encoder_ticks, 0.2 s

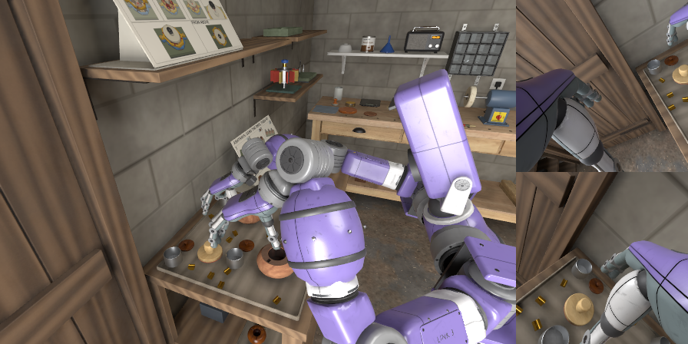R joints 132 11 -79 61 67 -79 45, 680 1 1070, 1 0 -100, 100 10 1, 96, tips 15 -12 123, 24 105 124, 6 106 125, -10 40 66. L joints 128 44 -43 95 69 -115 38, 528 239 1203, 0 0 -100, -100 0 0, 96, tips 15 12 123, 21 -106 124, 4 -106 125, -13 -107 122. Torso joints 359. Base. Camera 393 641 1592, 23 -84 -49, -97 -25 -2
3546,2174,1145,2746,2806,1147,2559,96,15,-12,123,24,105,124,6,106,125,-10,40,66,3508,2547,1554,3130,2834,741,2478,96,15,12,123,21,-106,124,4,-106,125,-13,-107,122,359,0,0,2048

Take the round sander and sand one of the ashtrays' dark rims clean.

3544,2172,1145,2736,2807,1151,2552,96,15,-12,123,24,105,124,5,106,125,-10,39,67,3508,2542,1550,3125,2830,743,2476,96,15,12,123,21,-106,124,4,-106,125,-13,-107,122,359,25,-16,2056
